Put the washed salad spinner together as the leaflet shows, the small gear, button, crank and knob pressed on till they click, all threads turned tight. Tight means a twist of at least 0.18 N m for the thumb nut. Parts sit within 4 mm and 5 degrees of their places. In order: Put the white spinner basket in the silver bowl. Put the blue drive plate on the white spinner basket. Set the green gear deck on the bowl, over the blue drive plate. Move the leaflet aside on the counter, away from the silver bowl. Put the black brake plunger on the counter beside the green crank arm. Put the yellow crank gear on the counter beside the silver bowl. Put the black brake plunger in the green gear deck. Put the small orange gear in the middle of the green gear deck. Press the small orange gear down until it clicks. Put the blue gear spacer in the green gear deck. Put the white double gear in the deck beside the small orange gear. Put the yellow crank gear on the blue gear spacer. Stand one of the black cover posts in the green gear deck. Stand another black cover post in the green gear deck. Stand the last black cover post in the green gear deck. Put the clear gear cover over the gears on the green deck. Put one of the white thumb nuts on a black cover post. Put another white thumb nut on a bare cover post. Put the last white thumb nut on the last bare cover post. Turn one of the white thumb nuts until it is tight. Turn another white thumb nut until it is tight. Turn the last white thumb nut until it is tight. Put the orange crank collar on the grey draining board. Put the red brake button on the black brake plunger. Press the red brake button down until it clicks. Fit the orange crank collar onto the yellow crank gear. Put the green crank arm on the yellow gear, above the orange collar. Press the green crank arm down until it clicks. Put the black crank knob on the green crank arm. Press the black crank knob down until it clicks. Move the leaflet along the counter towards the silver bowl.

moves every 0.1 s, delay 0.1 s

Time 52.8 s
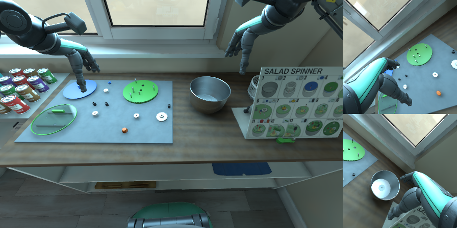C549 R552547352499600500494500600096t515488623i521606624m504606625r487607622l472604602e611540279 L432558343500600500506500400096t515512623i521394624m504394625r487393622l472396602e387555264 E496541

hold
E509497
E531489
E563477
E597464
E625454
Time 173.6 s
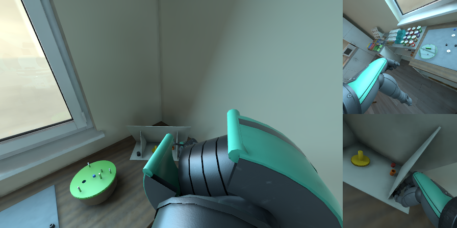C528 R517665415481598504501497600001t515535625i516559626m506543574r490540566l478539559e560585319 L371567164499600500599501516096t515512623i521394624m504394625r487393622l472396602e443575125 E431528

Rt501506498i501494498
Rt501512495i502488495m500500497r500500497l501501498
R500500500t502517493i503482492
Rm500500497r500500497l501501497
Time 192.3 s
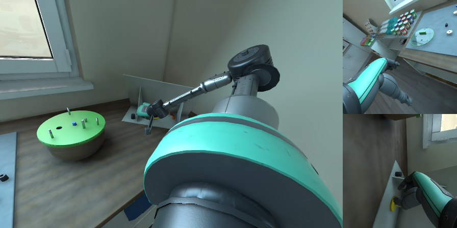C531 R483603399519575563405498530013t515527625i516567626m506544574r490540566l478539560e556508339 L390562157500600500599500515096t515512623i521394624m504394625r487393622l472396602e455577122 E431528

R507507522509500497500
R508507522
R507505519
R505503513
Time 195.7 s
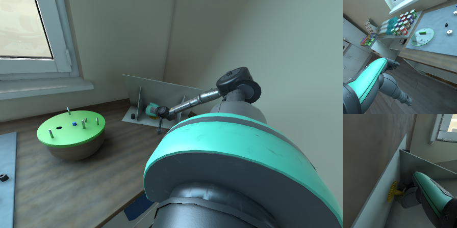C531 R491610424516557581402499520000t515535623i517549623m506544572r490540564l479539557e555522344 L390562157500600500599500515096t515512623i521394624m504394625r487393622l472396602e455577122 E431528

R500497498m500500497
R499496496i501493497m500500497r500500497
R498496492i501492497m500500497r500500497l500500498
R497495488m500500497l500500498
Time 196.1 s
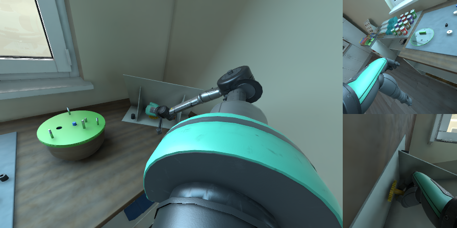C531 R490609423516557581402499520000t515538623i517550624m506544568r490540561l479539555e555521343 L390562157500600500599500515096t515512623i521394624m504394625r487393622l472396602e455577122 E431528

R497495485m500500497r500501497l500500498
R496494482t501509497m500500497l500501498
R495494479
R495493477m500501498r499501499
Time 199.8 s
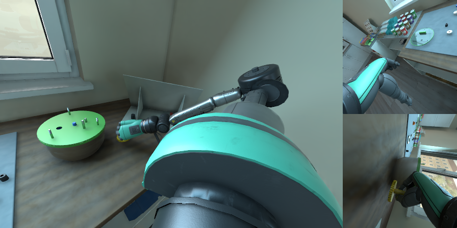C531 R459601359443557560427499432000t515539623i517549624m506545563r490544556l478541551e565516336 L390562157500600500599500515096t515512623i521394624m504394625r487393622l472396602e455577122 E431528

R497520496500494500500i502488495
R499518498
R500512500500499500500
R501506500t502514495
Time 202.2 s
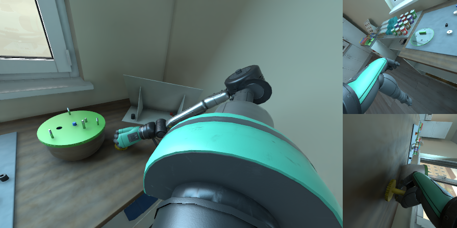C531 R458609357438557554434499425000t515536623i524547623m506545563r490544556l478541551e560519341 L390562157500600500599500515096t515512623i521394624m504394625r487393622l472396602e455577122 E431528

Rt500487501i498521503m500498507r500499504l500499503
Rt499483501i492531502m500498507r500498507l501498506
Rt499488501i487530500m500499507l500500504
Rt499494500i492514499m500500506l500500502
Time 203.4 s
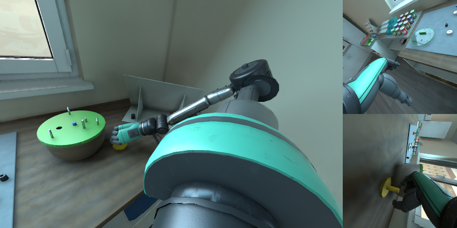C531 R458603357438557554434499425025t515519624i515574625m506544577r490541566l478540559e561514338 L390562157500600500599500515096t515512623i521394624m504394625r487393622l472396602e455577122 E431528

R500485500m500500498
R500494500 L500500501
hold
hold
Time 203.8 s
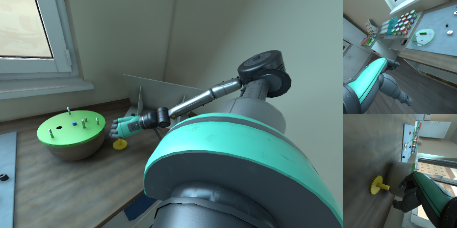C531 R458596356438557554434499425025t515519624i515574625m507544574r490540566l479539560e562508335 L390562157499600500599501515096t515512623i521394624m504394625r487393622l472396602e455577122 E431528

hold
hold
R500495500
R500490500
R500483500
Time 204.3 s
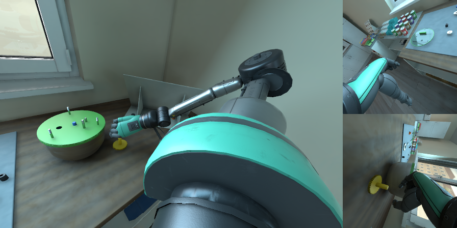C531 R458594356438557554434499425025t515519624i515574625m507544574r490540566l479539560e562508335 L390562157499600500599501515096t515512623i521394624m504394625r487393622l472396602e455577122 E431528

R500478500
R500473500
R500472500e499477485
R500475500e499480486
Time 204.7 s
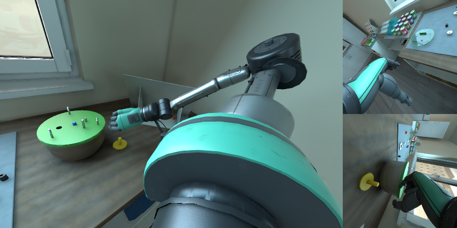C531 R458585357438557554434499425025t515519624i515574625m507544574r490540566l479539560e562500331 L390562157499600500599501515096t515512623i521394624m504394625r487393622l472396602e455577122 E431528

R499480500e498484488
R499489500e498491493
R500496500
hold
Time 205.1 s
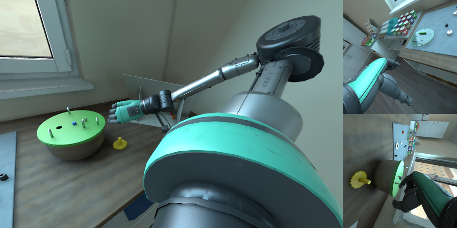C531 R458578356438557554434499425025t515519624i515574625m507544574r490540566l479539560e561493326 L390562157499600500599501515096t515512623i521394624m504394625r487393622l472396602e455577122 E431528

hold
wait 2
Rt500499500i500502501m500500501
Rt500492502i501510502m499501511
Rt500481502i503520502m498513534
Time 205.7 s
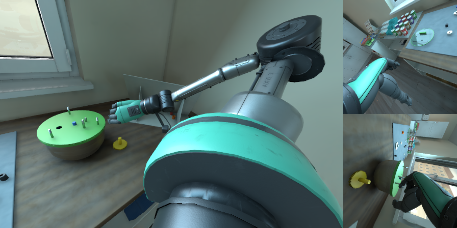C531 R458578356438557554434499425025t515519624i515575625m507544574r490540566l479539560e561493326 L390562157499600500599501515096t515512623i521394624m504394625r487393622l472396602e455577122 E431528

Rt500474499i507525499m498541547
Rt500476497i506519498m499554540
Ri506512497m502548519
Rm502528503
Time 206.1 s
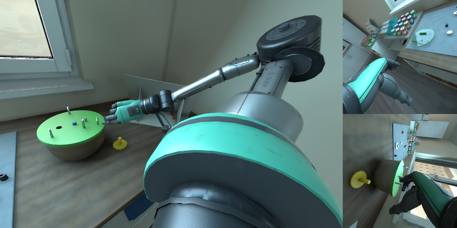C531 R458578357438557554434499425079t515495625i521599626m504577622r490540566l479539560e561493326 L390562157499600500599501515096t515512623i521394624m504394625r487393622l472396602e455577122 E431528

Ri502503499m502513499
hold
Re497497500
Re490491499
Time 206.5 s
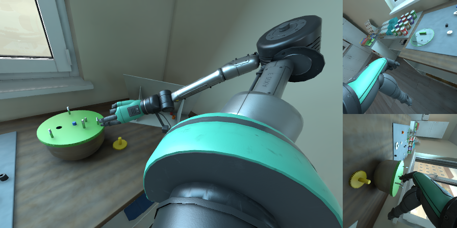C531 R458578356438557554434499425096t515488623i524606624m507606626r490540566l479539560e561493326 L390562157499600500599501515096t515512623i521394624m504394625r487393622l472396602e455577122 E431528

Re484486498
Re481484497
R501498502500501500500t500508501i500494501m500496499e482484496
R504496507500502499500t500514501i500488501m500490499e488487493
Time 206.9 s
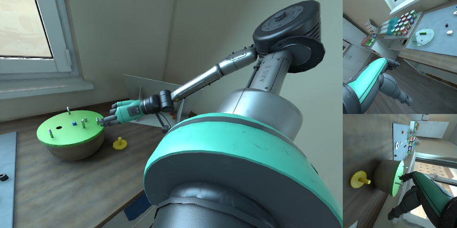C531 R458578357438557554434498425096t515488623i524606624m507606626r490540566l479539560e555488325 L390562157499600500599501515096t515512623i521394624m504394625r487393622l472396602e455577122 E431528

R508494513499505498500t500516501i500486501m500489500e495490492
R509497519497510497500t500513500i500488500m500487500e499495494
R507500522495515497500t500513500i500489500m500487500e502499498
R504502523495518496500t500514500i500489500m500488500e505505502
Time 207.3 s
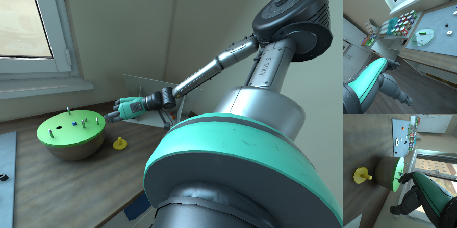C531 R461577362444560557428499430074t515504624i524591626m507595625r490540566l479539560e552484322 L390562157499600500599501515096t515512623i521394624m504394625r487393622l472396602e455577122 E431528

R503502522495518496500t500513500i500489500m500488500e513510504
R506502518494518497500t500505500i500490500m500488500
R510502515494518497500t500502500i500495500m500495500
R511503512494517497500t500502500i500496500m500495500
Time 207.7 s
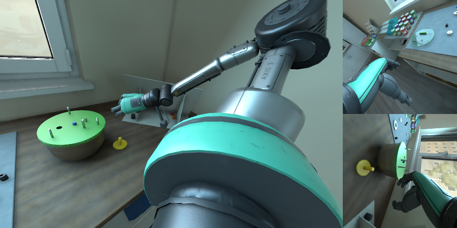C531 R463578371462567564413498451046t515518624i524577626m507579625r490540566l479539560e556488323 L390562157499600500599501515096t515512623i521394624m504394625r487393622l472396602e455577122 E431528

R511503511494517498500t500502500m500499500
R510502512494518498500t500499500i500499500m500499500e470475492
R510502512494518499500t500501500i500499500m500499500e471479492
R511502511494518499500t500508499i500496499m500496499r500500498l500501499e475484493
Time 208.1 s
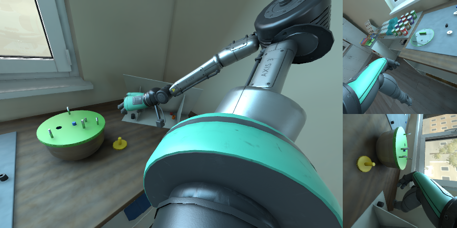C531 R468580376481574564404498474041t515519624i524574626m507575625r490540566l479539560e552484322 L390562157499600500599501515096t515512623i521394624m504394625r487393622l472396602e455577122 E431528

R512503510493517500500t500501500i500499500m499500500r499500500l500501500
R511502509493517500500i500501500m500499500e484491495
R511503509493518500500r500500501e489494497
R511503508494518501500t500499500l500499500e494497499
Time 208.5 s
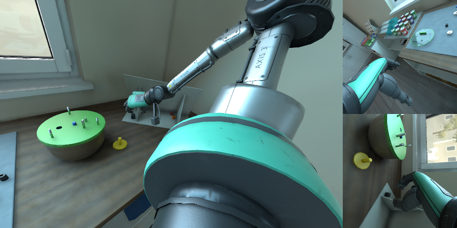C531 R473581380497581559400497499037t515521624i524572625m506574625r490540566l479540560e544479320 L390562157499600500599501515096t515512623i521394624m504394625r487393622l472396602e455577122 E431528

R512503508494518501500e498499500
R514503507493518501500e498499500
R513503507493518502500m500501500e498499499
R513502507494518503500e498499499
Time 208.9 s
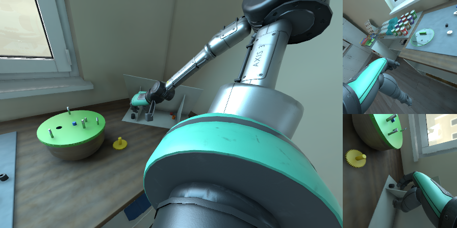C531 R479583383510586550403497524039t515520624i524574625m507573625r490540566l478539560e542478320 L390562157499600500599501515096t515512623i521394624m504394625r487393622l472396602e455577122 E431528

R513503506494517503500e498500500
R513502506494517503500e499499500
R514503505494518503500e499500500
R514503505495518504500e499500500
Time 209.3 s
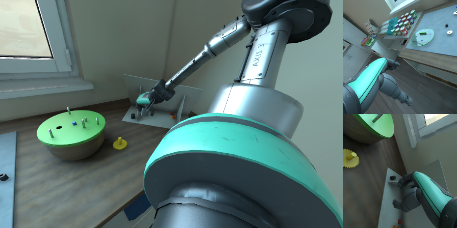C531 R485584385517591539412497547039t515520624i524574625m507574625r490540566l478539560e542478320 L390562157499600500599501515096t515512623i521394624m504394625r487393622l472396602e455577122 E431528

R514503504495517504500e500499500
R515502504495517505500e501499500
R516503503495518505500e505502501
R516503503496518505500e510505501
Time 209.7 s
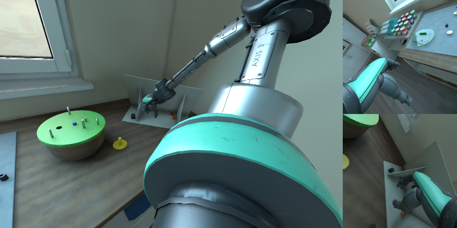C531 R490586386520594527427496568039t515520624i524574625m507574625r490540566l478539560e542478320 L390562157499600500599501515096t515512623i521394624m504394625r487393622l472396602e455577122 E431528

R516503502496517505500e515507502
R516503501496517506500e519508502
R518504500497517506500e522510502
R518504499497518506500e523513501
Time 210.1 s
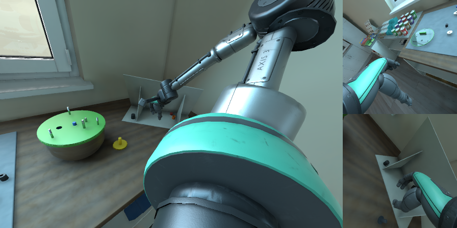C531 R497587387518597516447496584039t515520624i524574625m507574625r490540566l478539560e548481320 L390562157499600500599501515096t515512623i521394624m504394625r487393622l472396602e455577122 E431528

R518504498497518506500e525514500
R518505496498517506500e525515498
R518505493499517506500e526515496
R519505490499517506500e524514494
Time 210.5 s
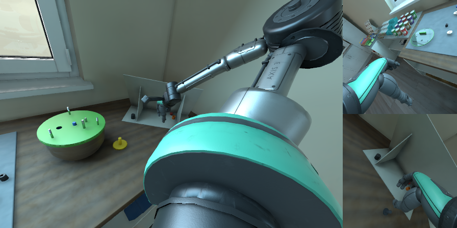C531 R504589386512599508470496595039t515520624i524574625m507574625r490540566l478539560e559486320 L390562157499600500599501515096t515512623i521394624m504394625r487393622l472396602e455577122 E431528

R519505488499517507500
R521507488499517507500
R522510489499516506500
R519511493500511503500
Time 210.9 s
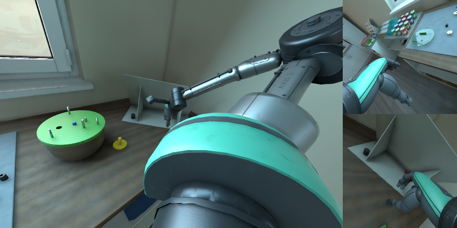C531 R512592381503600505494495600039t515520624i524574625m507574625r490540566l478539560e567490317 L390562157499600500599501515096t515512623i521394624m504394625r487393622l472396602e455577122 E431528

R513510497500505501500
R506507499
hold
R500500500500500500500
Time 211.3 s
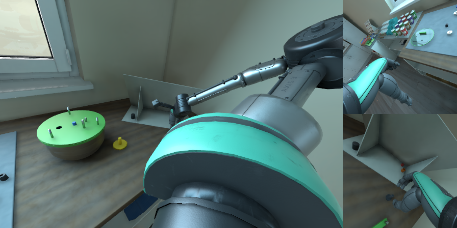C531 R517596379501600504505496600039t515520624i524574625m507574625r490540566l478539560e569492316 L390562157499600500599501515096t515512623i521394624m504394625r487393622l472396602e455577122 E431528

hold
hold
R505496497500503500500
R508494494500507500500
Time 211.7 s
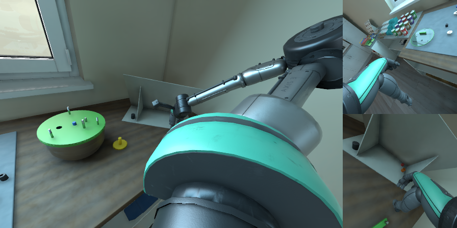C531 R517596379501600504505496600039t515520624i524574625m507574625r490540566l478539560e570492316 L390562157499600500599501515096t515512623i521394624m504394625r487393622l472396602e455577122 E431528

R508495494500512500500
R507497496500516500500
R506499497500518500500
R504500497500519500500
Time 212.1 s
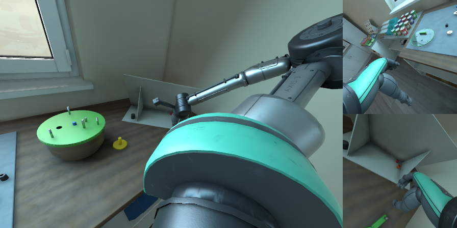C531 R521594377501600504520495598039t515520624i524574625m507574625r490540566l478539560e570491315 L390562157499600500599501515096t515512623i521394624m504394625r487393622l472396602e455577122 E431528

R504500497500519500500
R504499498500519500500
R504500498500519499500
R504500498500519499500
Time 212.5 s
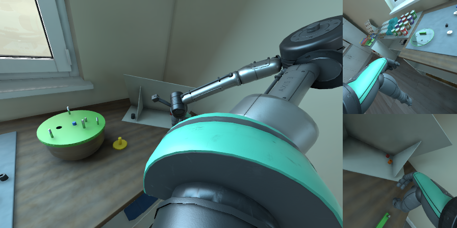C531 R523594376502600504546496589039t515520624i524574625m507574625r490540566l478539560e568493318 L390562157499600500599501515096t515512623i521394624m504394625r487393622l472396602e455577122 E431528

R504500498500519500500 L500500500
R504500498500519500500
R504500497500519500500
R504500497500518500500
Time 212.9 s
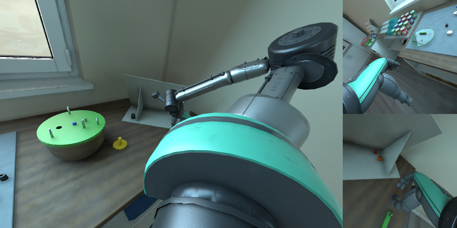C531 R524594375503600503569495573039t515520624i524574625m507574625r490540566l478539560e566495323 L390562157499600500599501515096t515512623i521394624m504394625r487393622l472396602e455577122 E431528

R505500497500518500500
R505501497500518500500
R507503496500514500500
R509505495499508500500
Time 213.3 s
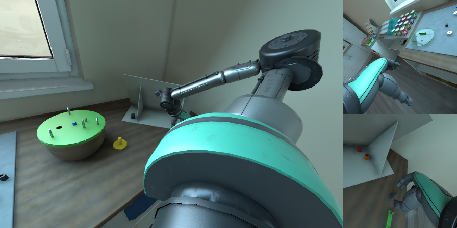C531 R526594374504600503585495552039t515520624i524574625m507574625r490540566l478539560e565498327 L390562157499600500599501515096t515512623i521394624m504394625r487393622l472396602e455577122 E431528

R507503496
R503501498500501500500
hold
hold
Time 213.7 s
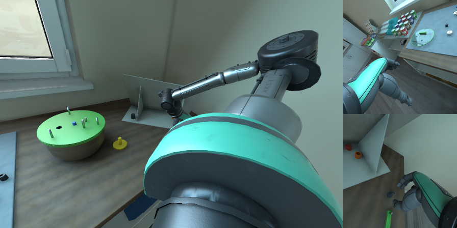C531 R529595373504600502589496546039t515520624i524574625m507574625r490540566l478539560e565498327 L390562157499600500599501515096t515512623i521394624m504394625r487393622l472396602e455577122 E431528

R502507502
R504515504
R504524505
R503529503
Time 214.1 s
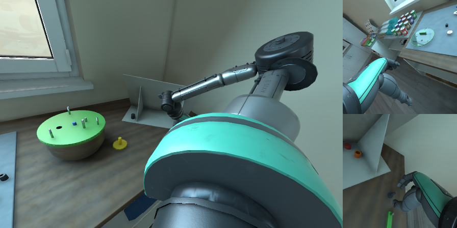C531 R529598373504600502589496546039t515520624i524574625m507574625r490540566l478539560e564499328 L390562157499600500599501515096t515512623i521394624m504394625r487393622l472396602e455577122 E431528

R502528501
R501523500
R500516500
R500509500
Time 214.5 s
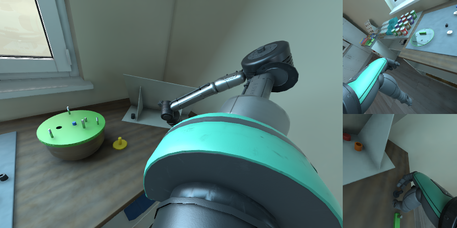C531 R530609374504600502589496546039t515520624i524574625m507574625r490540566l478539560e561504333 L390562157499600500599501515096t515512623i521394624m504394625r487393622l472396602e455577122 E431528

R500503500
R500501500
hold
hold
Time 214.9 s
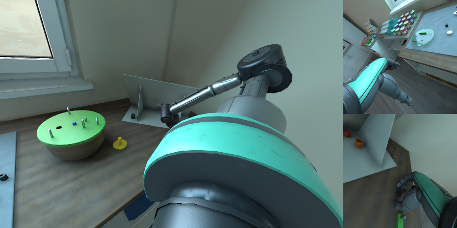C531 R530612374504600502589496546039t515520624i524574625m507574625r490540566l478539560e561506335 L390562157499600500599501515096t515512623i521394624m504394625r487393622l472396602e455577122 E431528

R500501500
R500502500
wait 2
R502495499t500499500
R504489498t500499501
R504490498
hold
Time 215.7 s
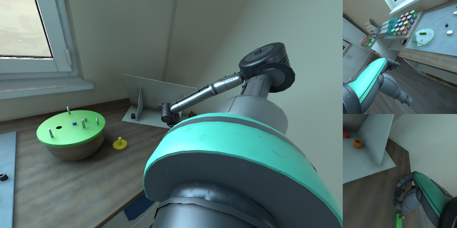C532 R531610374504600502589496546039t515520624i524574625m507574625r490540566l478539560e561504333 L390562157499600500599501515096t515512623i521394624m504394625r487393622l472396602e455577122 E431528

R500499500
Rt500504499i500497500m500498500
Rt500507499i500495500m500495500
Ri500495500
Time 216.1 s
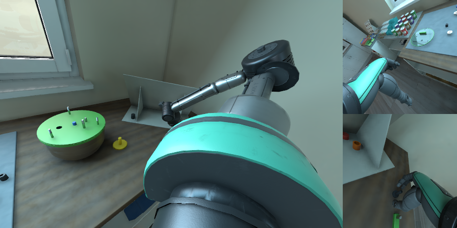C531 R531609373504600502589496546039t515520625i524573625m507574625r490540566l478539560e562503333 L390562157499600500599501515096t515512623i521394624m504394625r487393622l472396602e455577122 E431528

Rt500504500i500495500m500495500
Rt500503500i500495500m500495500
Rt500503500i500495500
Rt500503500i500495500m500495500
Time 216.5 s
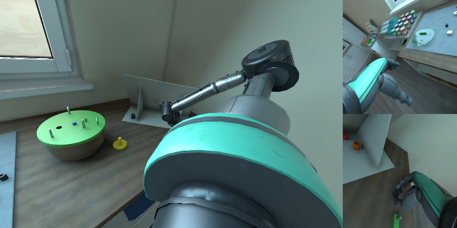C531 R531609374504600502589496546026t515526624i524567625m506568625r490540566l478539560e561503333 L390562157499600500599501515096t515512623i521394624m504394625r487393622l472396602e455577122 E431528

Rt500504500i500495500m500495500
Ri500495500
Rt500504500i500494500m500495500
Rt500504500i500494500m500495500
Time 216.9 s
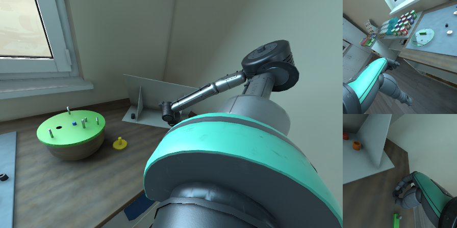C531 R531609374504600502589496546016t515530624i524561626m506562625r490540566l478539560e561503333 L390562157499600500599501515096t515512623i521394624m504394625r487393622l472396602e455577122 E431528

Rt500504500i500494500m500495500
Rt500504500i500494500m500495500
Rt500504500i500495500m500495500
Rt500504500i500497499m500495500
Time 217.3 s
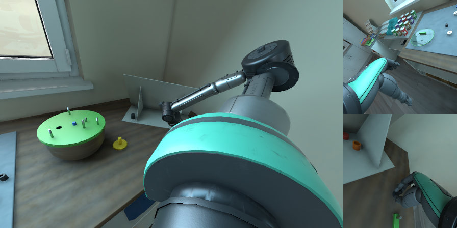C531 R531609374504600502589496546006t515534624i524554626m506556625r490540566l478539560e561503333 L390562157499600500599501515096t515512623i521394624m504394625r487393622l472396602e455577122 E431528

Rt500502500i499497499m500499500
Rt501506498i499496498m500499498r500500498l501501499
Rr500500497l501500497
Rt501508498i499494499m499497499
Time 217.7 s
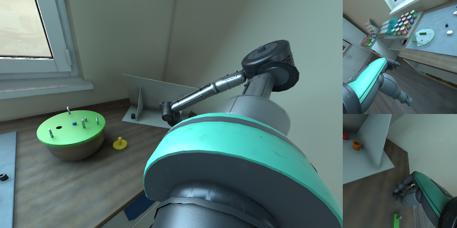C531 R531609374504600502589496546003t515535625i524552626m507554625r490540566l479539559e561503333 L390562157499600500599501515096t515512623i521394624m504394625r487393622l472396602e455577122 E431528

R500497500t501507498r500500497l500500497
R500493500r500500497l500500497
R500488500m500496498
R500486500
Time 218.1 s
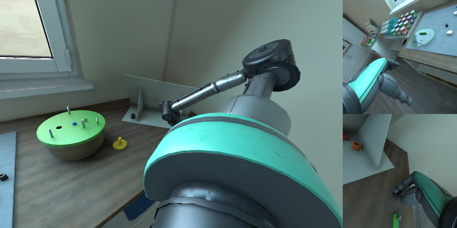C531 R531608374504600502589496546000t515537624i524551626m506554625r490540562l479539556e562503332 L390562157499600500599501515096t515512623i521394624m504394625r487393622l472396602e455577122 E431528

R500484500r500501498l500501499
R500484500
R500489500
Rm500497499r499501499l500501499
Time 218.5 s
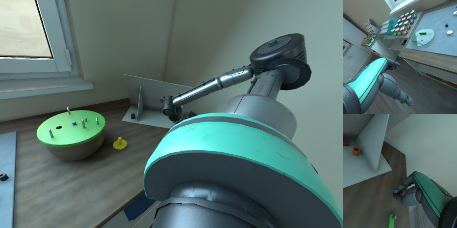C531 R531602374504600502589496546000t515537624i524550626m506553625r490541560l479540554e563499329 L390562157499600500599501515096t515512623i521394624m504394625r487393622l472396602e455577122 E431528

hold
hold
R498492500500499500500
R495484501500496500500
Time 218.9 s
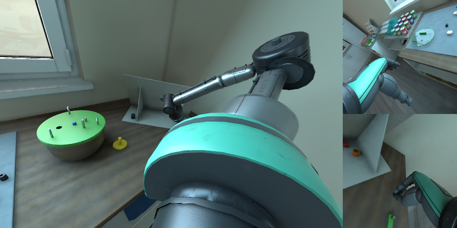C531 R531601374504600502589496546000t515537624i524550626m506553625r490541559l478541553e564499328 L390562157499600500599501515096t515512623i521394624m504394625r487393622l472396602e455577122 E431528

R488478505500490500500
R481477512500485500500
R477479521501483500500
R475483528501482501500
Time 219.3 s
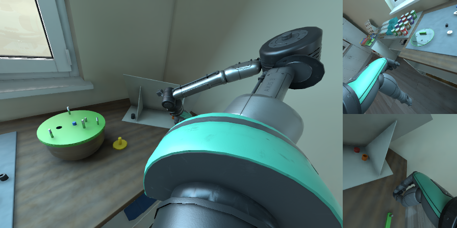C531 R527593376504600502582495557000t515537624i524550626m506553625r490541559l478541553e564497326 L390562157499600500599501515096t515512623i521394624m504394625r487393622l472396602e455577122 E431528

R470486529500482501500
R464486526500482501500t501508498m500496498r500501499
R457486523501481501500t502509497i498495498l500500499
R453487522501481501500r500501498l500501499
